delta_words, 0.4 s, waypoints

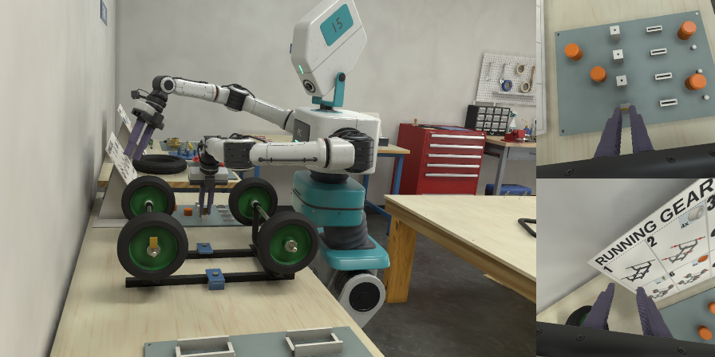R -429 297 1538, -30 90 -33, 34 42 84, 41. L -186 488 1588, -8 95 30, 96 -1 27, 15. Base. Camera 533, 2 22 98, 100 -8 0

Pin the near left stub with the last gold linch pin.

R right 0 L up 24 near 2 close 15 B500500500
